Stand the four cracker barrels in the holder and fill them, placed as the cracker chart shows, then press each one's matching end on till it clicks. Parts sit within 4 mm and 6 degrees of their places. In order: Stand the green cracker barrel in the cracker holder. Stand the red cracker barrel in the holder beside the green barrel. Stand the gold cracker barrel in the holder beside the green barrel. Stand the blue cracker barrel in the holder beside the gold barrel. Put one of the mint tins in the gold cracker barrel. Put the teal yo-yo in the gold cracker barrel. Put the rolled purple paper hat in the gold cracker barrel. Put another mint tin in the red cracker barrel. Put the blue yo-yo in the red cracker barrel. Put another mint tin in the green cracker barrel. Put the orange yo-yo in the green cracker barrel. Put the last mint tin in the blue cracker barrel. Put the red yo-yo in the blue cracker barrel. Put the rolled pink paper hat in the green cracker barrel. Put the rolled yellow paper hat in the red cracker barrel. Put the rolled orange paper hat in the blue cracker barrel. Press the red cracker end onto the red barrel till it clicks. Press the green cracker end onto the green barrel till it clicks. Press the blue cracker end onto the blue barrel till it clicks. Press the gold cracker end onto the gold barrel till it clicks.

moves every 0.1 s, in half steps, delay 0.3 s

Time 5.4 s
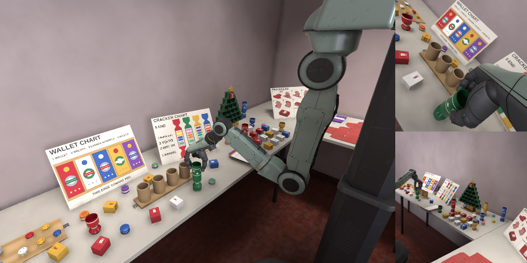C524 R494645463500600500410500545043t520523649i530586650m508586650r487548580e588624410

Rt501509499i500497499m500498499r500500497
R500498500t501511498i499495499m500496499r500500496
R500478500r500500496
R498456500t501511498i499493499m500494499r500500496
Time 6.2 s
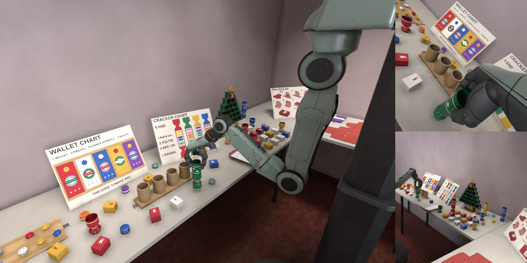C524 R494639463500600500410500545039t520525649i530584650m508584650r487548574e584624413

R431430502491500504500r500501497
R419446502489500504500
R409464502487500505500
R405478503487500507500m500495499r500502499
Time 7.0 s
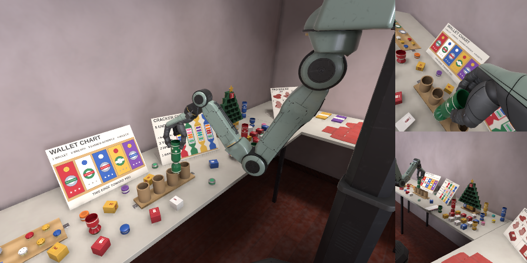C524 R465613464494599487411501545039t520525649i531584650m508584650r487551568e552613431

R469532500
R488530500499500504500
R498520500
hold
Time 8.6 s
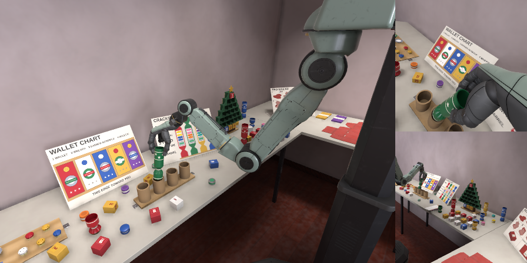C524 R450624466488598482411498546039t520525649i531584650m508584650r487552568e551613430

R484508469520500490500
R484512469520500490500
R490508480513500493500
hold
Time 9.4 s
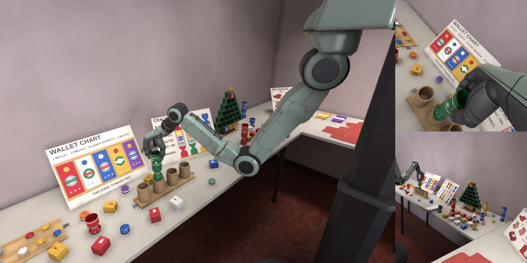C524 R447626459498600500411498545039t520525649i531584650m508584650r487552568e547613424

R499548494
R500554498
R500550500
R500542500
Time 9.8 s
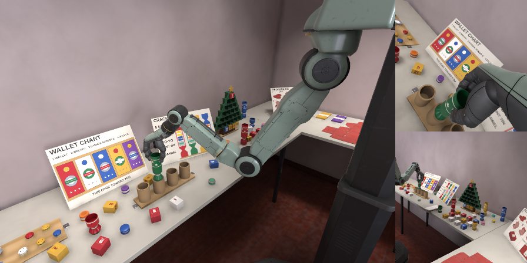C524 R446631458498600501410498544039t520525649i531584650m508584650r487552568e549614423

R500528500
R500518500
R500508500
hold
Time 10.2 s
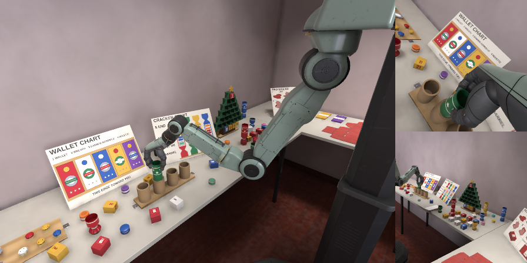C524 R446641458499600501410498544039t520525649i531584650m508584650r487552568e552616422

hold
Rt501505499i500497499m500497499
Rt499500500i500499500m500499500
Rt500499500i500501500m500501500
hold
Ri500501500m500502500
Rt500499500i500502500
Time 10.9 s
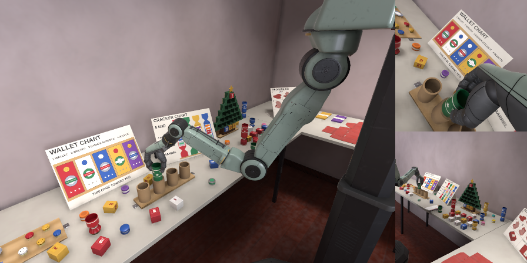C524 R446642458498600501410498545042t520523649i531585650m508585650r487552568e553616422

Rt500495500i500506500m500506500r500500501
Rt500492500i500510500m500509500r500498505
Rt500492500i500510500m500510500r500499506
Rt500496500i500506500m500506500r500499507
Rt500499500r500499506
Rt500501500r500498505
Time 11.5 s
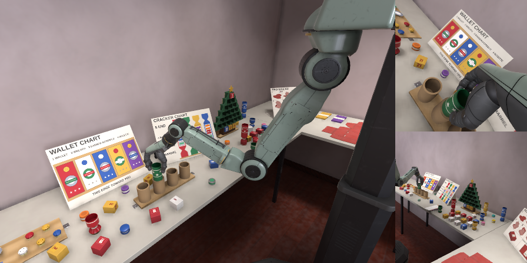C524 R446643458498600501410498545057t520517649i531593650m508593650r487550571e553616422

hold
hold
hold
hold
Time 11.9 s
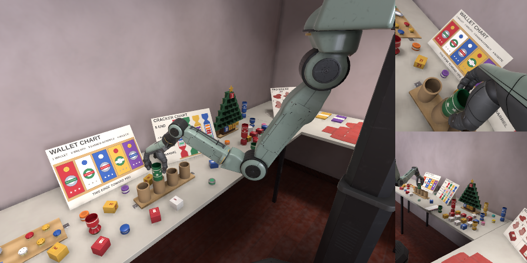C524 R446643458498600501410498545063t520515649i531597650m508597650r487548579e553616422

R500486500
R500462500
R505446503
R510446510500502500500
R528454529500508500500i500499500
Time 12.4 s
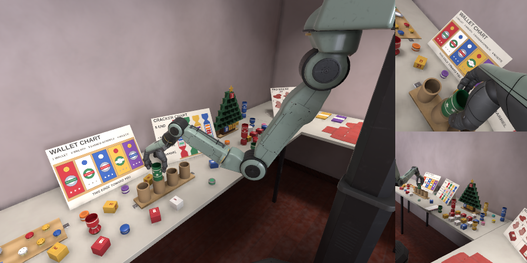C524 R446639458498600501411498545062t520515649i531597650m508597650r487548579e552615422

R553466553500514498500
R571480568500518498500
R576486575500520498500
R579490578500522498500
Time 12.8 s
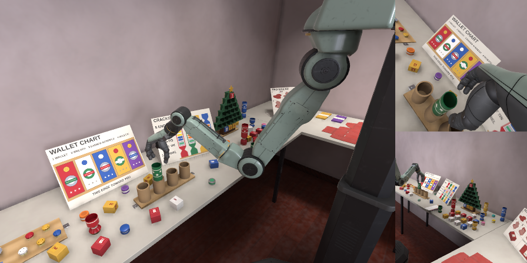C524 R453629464498600501413498550062t520515649i531597650m508597650r487548579e552615424

R579492578500522498500
R578494576500522498500
R579496578500522500500
R579498578500522500500
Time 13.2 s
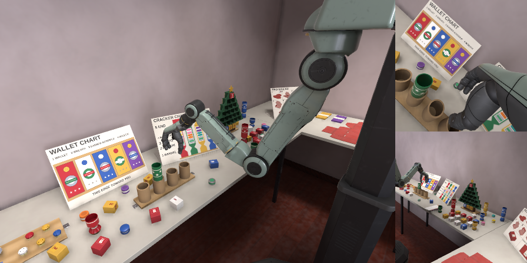C524 R470626481498600501422498563062t520515649i531596650m508597650r487548579e559617428

R579498578500520498500
R579498578502520498500
R576498577502522498500
R576498577500522498500
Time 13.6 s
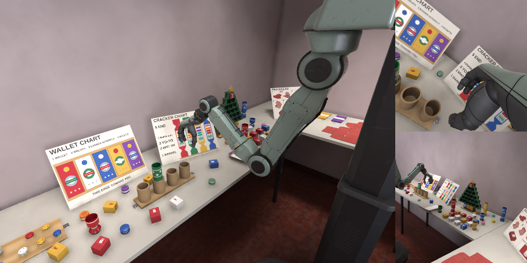C524 R488625498498600500434499575062t520515649i531596650m508597650r487548579e565618431

R579498578500522498500
R579500578502522498500
R578500576502522498500
R578498576500520500500
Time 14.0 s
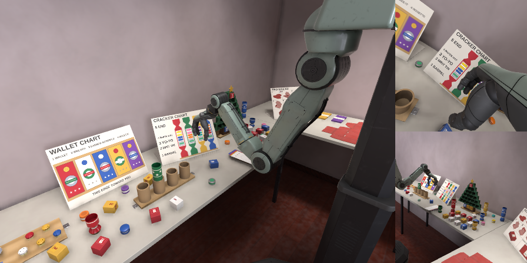C524 R506625514499600500447499585062t520515649i531596650m508597650r487548579e570618436

R578500576500520500500
R578500576502522498500
R576500577502522498500
R577500579502522500500
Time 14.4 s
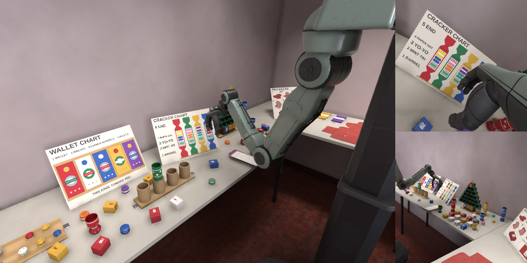C524 R524625531499600500461500592062t520515649i531596650m508597650r487548579e573617442

R578502576502522498500
R578502576502520498500
R579502578502520500500
R578504576502522500500
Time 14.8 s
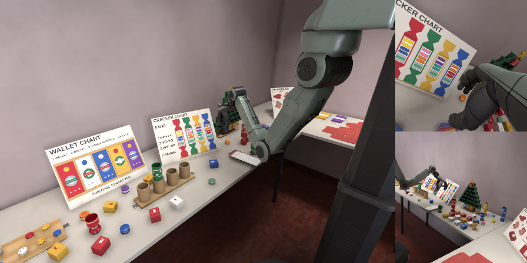C524 R541625548499600500477500597062t520515649i531596650m508597650r487548579e577614451

R576504577502522498500
R576506577502522498500
R576508575502522500500
R569510568502520500500
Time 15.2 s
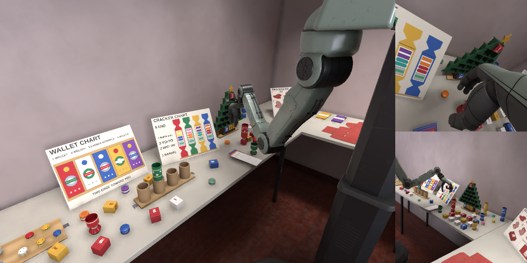C524 R559626565500600499492501600062t520515649i531596650m508597650r487548579e581609461

R561512561502516500500
R546514548502512498500
R531518531502508498500
R516516517504506499500
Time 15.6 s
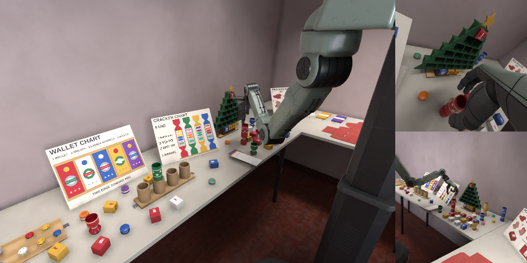C524 R575628580499600499507501600062t520515649i531596650m508597650r487548579e585603470

hold
hold
hold
hold
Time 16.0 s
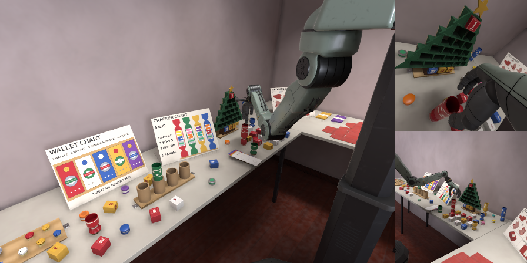C524 R580631584500600500512500599062t520515649i531596650m508597650r487548579e587601472

R498520502
R499538504498500500500
R499550504
R500550502
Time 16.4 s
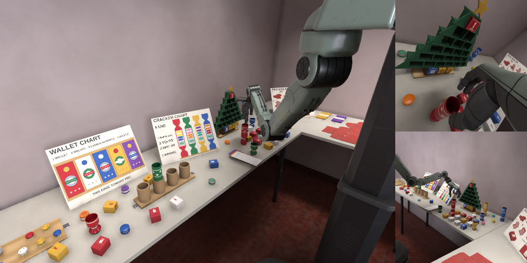C524 R580633585500600500512500599062t520515649i531596650m508597650r487548579e586602472

R502544498
R500532498
R500518500
hold
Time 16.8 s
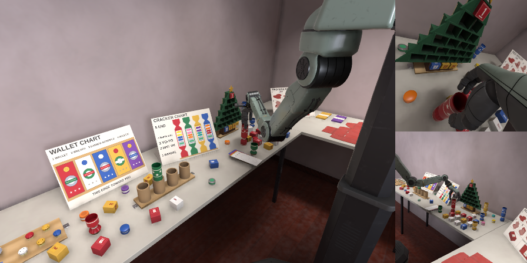C524 R580643585500600499512501599062t520515649i531596650m508597650r487548579e587603471

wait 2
Rt500504500i500496500m500496500
Rt500505500i500495500m500494500
Rt500505500i500494500m500494500
Rt500504500i500494500m500494500
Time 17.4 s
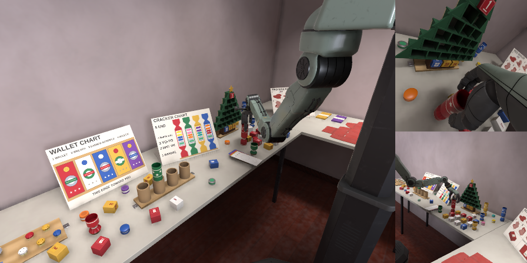C524 R580646585500600500512500599062t520516649i531596650m508597650r487548579e587603470

Rt500504500i500494500m500494500
Rt500504500i500493500m500494500
Rt500504500i500493500m500494500
Rt500499500i500493500m500494500
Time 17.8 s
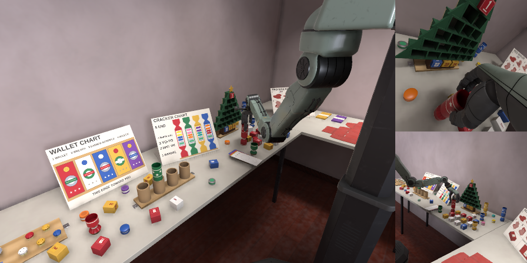C524 R580646585500600500512500599048t520521649i531588650m508589650r487548579e587603470

Rt500502499i500497499m500499499
Rt500507499i499497499m500499499r500500499
Rt501513499i499497499m500498499r500500497
Rt501513499i499495499m500496499r500500496
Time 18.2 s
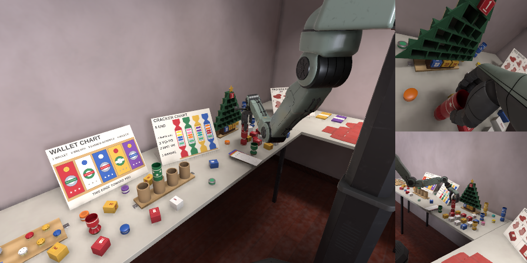C524 R580646585500600500512500599041t520521649i531582651m508582651r487548579e587603470

R498486498t501511498i499494498r500500496
R498460498t501511498i499492498m500494498r500500497
R493434495500498500500r500500497
R481416487498498500500r500501497
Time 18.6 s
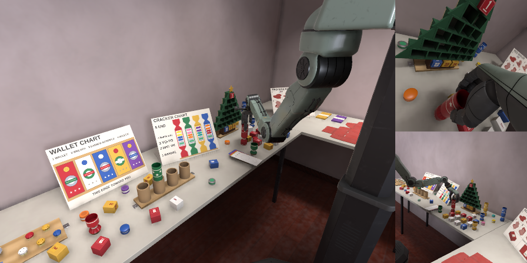C524 R580646585500600499512501599039t520525649i531583650m508583650r487548576e587603470

R464418473495496503500
R445430458491494504500r500501497
R428448447491492504500
R417464441491490504500r500501497
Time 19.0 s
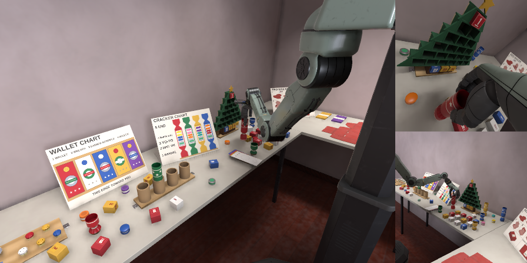C524 R577630583499600499511501599039t520524649i531582650m508583650r487549572e585602472

R410476438491488504500
R409476443493486504500
R407474445496484503500r499502499
R404470448498482502500
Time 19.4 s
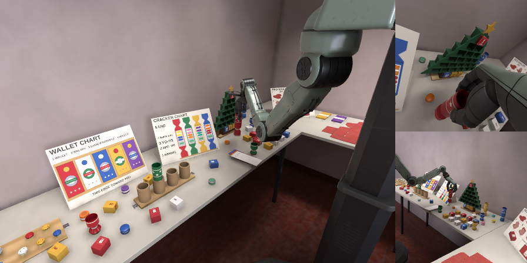C524 R560620571497600494504506600039t520524649i531582650m508583650r487550568e579603470

R406468447500480500500
R408466447502478500500
R411470440502476502500
R414474436502476502500
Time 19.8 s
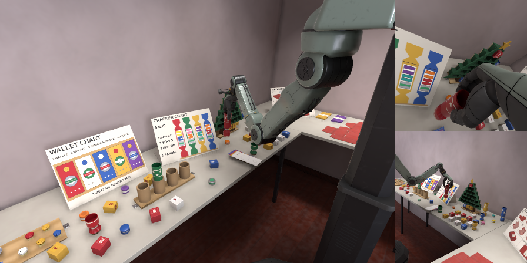C524 R540614560496600492491507599039t520524649i531582650m508583650r486552567e570603467

R415478431503474504500
R418482427503472504500
R420486426502472502500
R420488426500472502500
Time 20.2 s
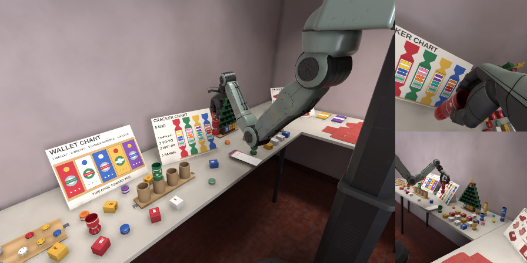C524 R520607547498600495474504596039t520524649i531582650m508583650r486552567e563604462

R420490426499472504500
R420492428497472505500
R417492429495472503500
R415492431493472504500
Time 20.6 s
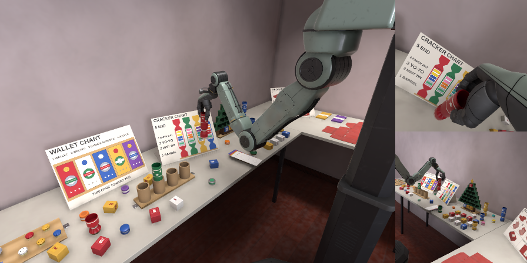C524 R502604530497600496454502589039t520524649i531582650m508583650r486552567e557606456

R417492431493474505500
R419490431491476506500
R421488430491478506500
R422488428491480508500
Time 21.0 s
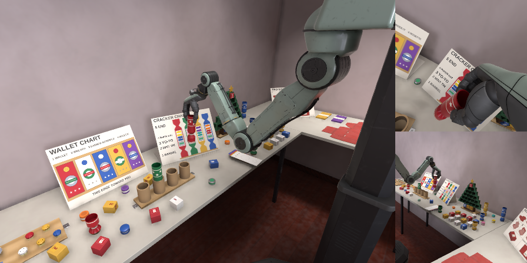C524 R483603515496600492436503577039t520524649i531582650m508583650r486552567e549604453

R426490425489482508500
R428488423489482508500
R431486418491482508500
R436490415491484508500
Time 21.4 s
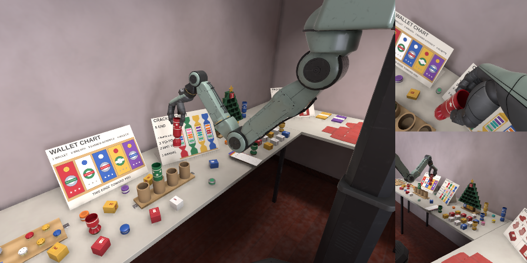C524 R465600499494599485424505565039t520524649i531582650m508583650r486552567e542601450

R438492412491484508500
R439494410495484507500
R443502409499484506500
R449514406503484504500
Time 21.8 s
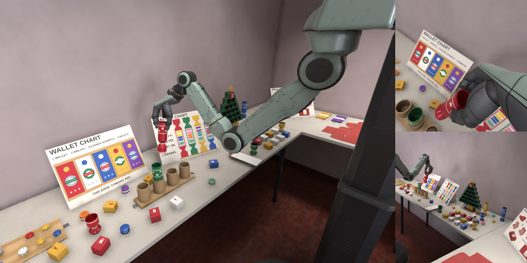C524 R450598480491597478416505554039t520524649i531582650m508583650r486552567e535599444

R458536412507486503500
R471560424507486503500
R482574442504490501500
R491574467502494502500
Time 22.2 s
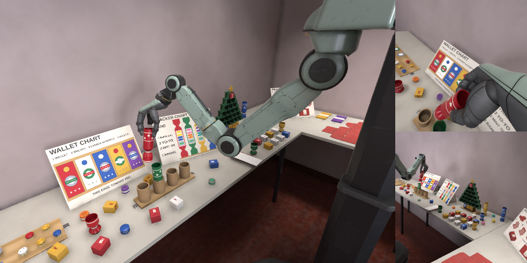C524 R437600460491597477410502543039t520524649i531582650m508583650r486552567e531601435

R499566484
R501554494
R500534498500500500500
R500514500
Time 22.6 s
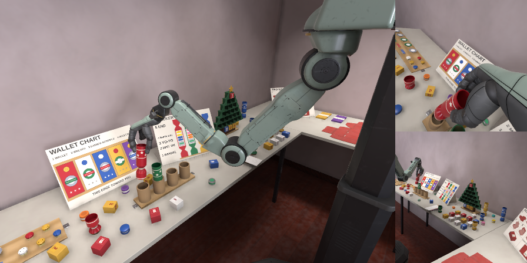C524 R433615449492598480407500537039t520524649i531582650m508583650r486552567e537606428

hold
hold
hold
R499498504
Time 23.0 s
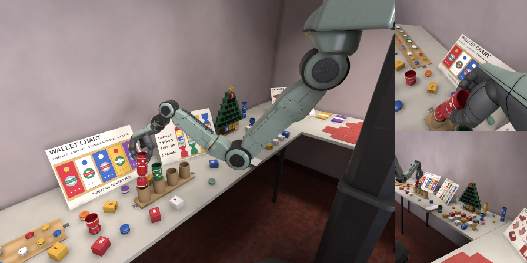C524 R433621449492598480407500537039t520524649i531582650m508583650r486552567e539607427

R497500505498500498500
R499506504
R500514502
R503512505
R504504509
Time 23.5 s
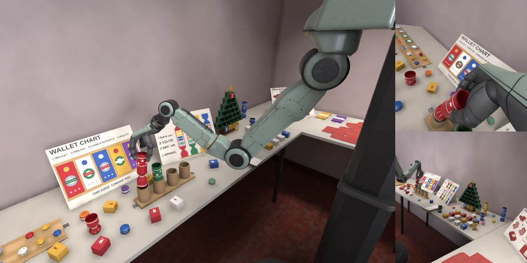C524 R433622449493597479407501537039t520524649i531582650m508583650r486552567e538607428

R504500511
R504502509
R500502502504500499500
R496502493508500498500
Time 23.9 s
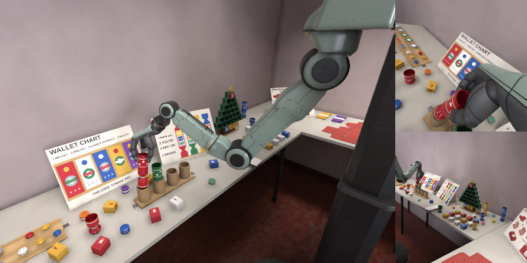C524 R434623451493597479407501537039t520524649i531582650m508583650r486552567e539607429

R492502481515500495500
R491504473521500492500i500494499m499496499
R487508466521500492500
R487512466519500492500
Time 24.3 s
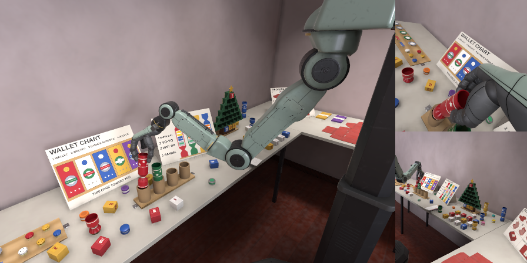C524 R433624450495599485407501537039t520524649i531582650m508583650r486552567e538607427

R494508479513498495500
hold
hold
hold
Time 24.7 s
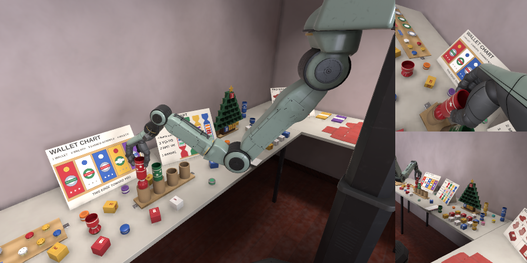C524 R431626444501600498407501537039t520524649i532582650m507583650r486552567e536607421

R497516496502502500500
R495536493504502497500
R497550495
R500554498
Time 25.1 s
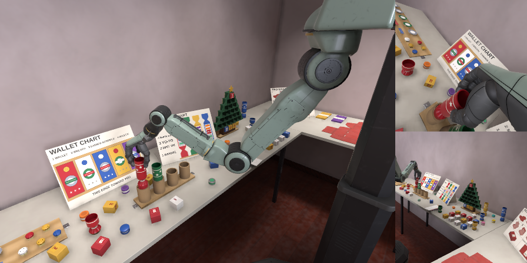C524 R431627444501600499407501537039t520524649i532582650m507583650r486552567e536607421

R502550500
R502542500
R500528500
R500518500
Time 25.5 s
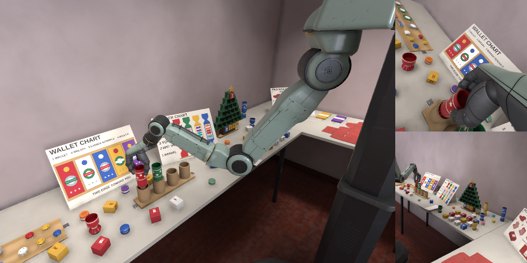C524 R430639443502600500407502537039t520524649i532582650m507583650r486552567e539609419

R500508500
hold
hold
Rt500509498i499495499m500497499
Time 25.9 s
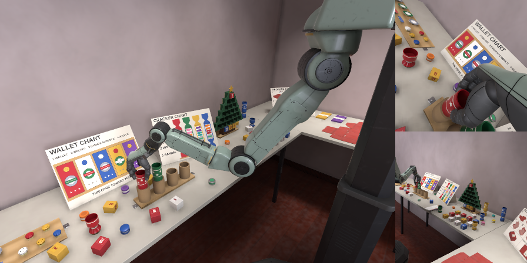C524 R430643443502600500407502537039t520524649i532582650m507583650r486552567e540610419

Rt500503500i500498500m500499500
Rt500499500i500501500m500501500
hold
Ri500501500m500501500
Rt500499500i500501500m500501500
Rt500497500i500503500m500503500
Rt500494500i500509500m500508500r500498503
